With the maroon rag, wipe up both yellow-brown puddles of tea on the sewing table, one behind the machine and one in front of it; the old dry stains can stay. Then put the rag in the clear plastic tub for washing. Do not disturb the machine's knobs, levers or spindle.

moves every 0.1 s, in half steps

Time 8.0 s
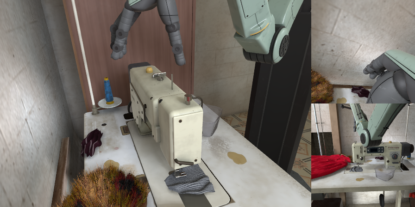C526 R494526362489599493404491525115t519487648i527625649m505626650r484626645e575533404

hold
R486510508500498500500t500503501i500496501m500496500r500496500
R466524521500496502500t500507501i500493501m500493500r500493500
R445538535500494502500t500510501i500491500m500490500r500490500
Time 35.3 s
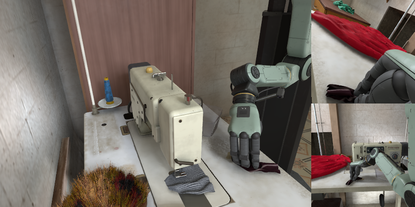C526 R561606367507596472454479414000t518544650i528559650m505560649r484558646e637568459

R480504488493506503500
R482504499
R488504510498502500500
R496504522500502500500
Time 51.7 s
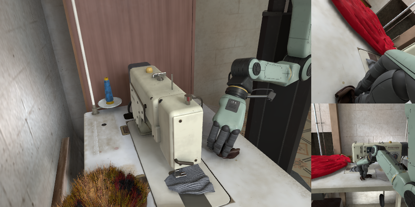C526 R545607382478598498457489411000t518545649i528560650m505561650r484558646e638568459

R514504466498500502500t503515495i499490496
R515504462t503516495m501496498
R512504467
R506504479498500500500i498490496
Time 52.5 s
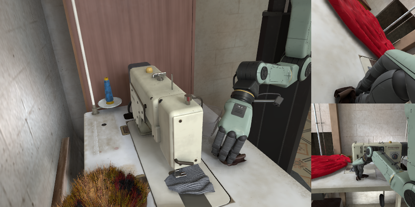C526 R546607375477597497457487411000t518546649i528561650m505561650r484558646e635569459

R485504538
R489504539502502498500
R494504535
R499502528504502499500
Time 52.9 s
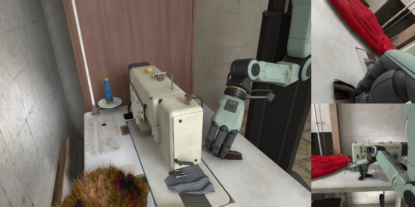C526 R544607383477597498456487411000t518546649i528561650m505561650r484558646e638568459

R505502517504502499500
R508502503502500498500
R512502490
R516502476
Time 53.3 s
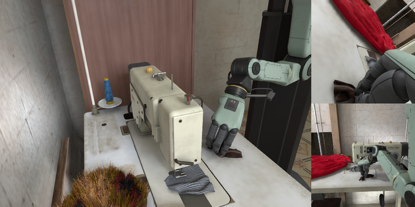C526 R545607384478597499455489411000t518546649i528561650m505561650r484558646e638568459

R516502466500498500500
R513502462498498500500
R508502463496498499500
R501502470496498501500
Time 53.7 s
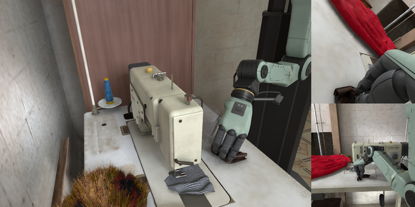C526 R548607376478597498456488411000t518546649i528561650m505561650r484558646e636568460

R497502479
R491502492
R487502506498500500500
R484502522498502500500
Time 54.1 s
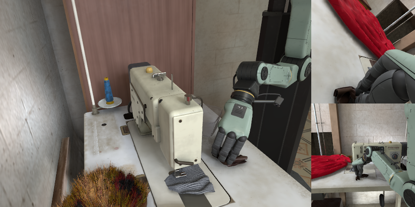C526 R546607374477597497457487411000t518546649i528561650m505561650r484558646e634569458

R484504532
R487504538500502500500
R489504539502502500500
R494504534
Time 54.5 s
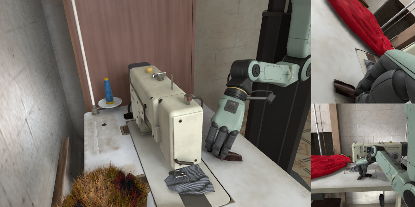C526 R543607382477597497455487412000t518546649i528561650m505561650r484558646e637568459

R502502525502500498500
R506502511505500497500
R511502498
R515502484500498500500
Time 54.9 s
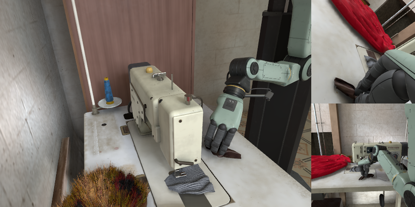C526 R544607385478598499455489411000t518546649i528561650m505561650r484558646e638568459

R517502472
R514502464498498502500
R511502461496498501500
R506504466496498501500
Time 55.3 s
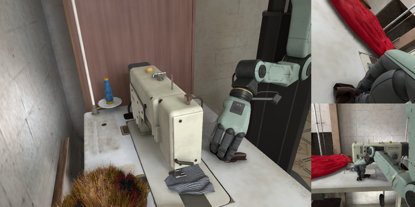C526 R547607377477597497457487411000t518546649i528561650m505561650r484558646e637568460

R500504474494498501500
R496504485493498503500
R492500497493498503500
R493476507489500502500
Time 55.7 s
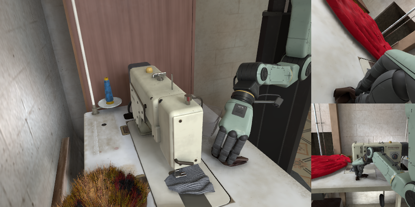C526 R546606374475596492458482411000t518546649i528561650m505561650r484558646e637568460

R493448515487500502500
R493430529490502500500t503511496i499492497m500496498
R489426543494502499500t503513496i499491497
R483432552494504499500t503514496i499490497
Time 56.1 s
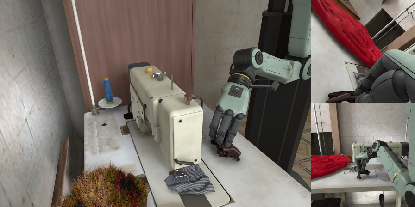C526 R545593380474596486457476413000t517545649i527560650m505561650r484558646e639568459

R478438557496504499500t503516495i499490496m500495498
R479452553498504500500
R482466544498504500500
R490482525
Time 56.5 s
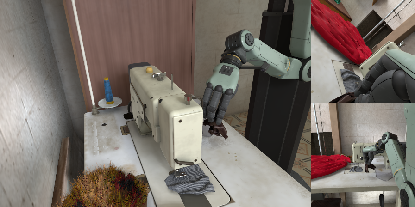C526 R541582391474595483455473415000t517544649i527559650m505560650r484558646e639568456

R495494507t503515495i499493497m501497498
Rt503514496
Rt503510497i500496498m501499499
hold
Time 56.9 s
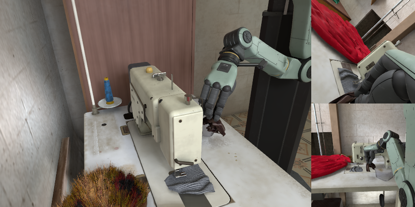C526 R540581392474595484455473415000t517544649i527559650m505560650r484558646e639568455

hold
hold
hold
hold
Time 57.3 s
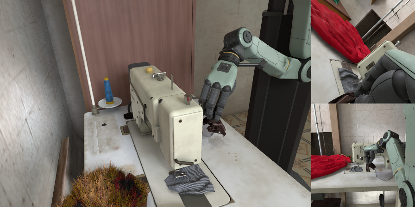C526 R540581392474595484455473415000t517544649i527558649m506560650r484558646e639568455

hold
R513508484501498494500
R526520466504498490500
R532530453504498489500
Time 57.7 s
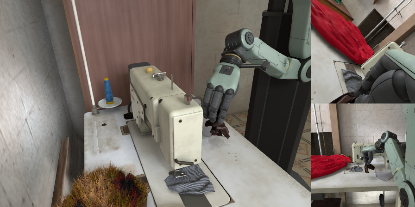C526 R543583388478596485454476414000t517544649i527558649m506560650r484558646e638568456

R534536445504496487500m500498499
R532540445504496487500t503513497i499495498
R527544450504498487500t503514496i499494498
R521546459504498489500t503515496i499493498m500497499
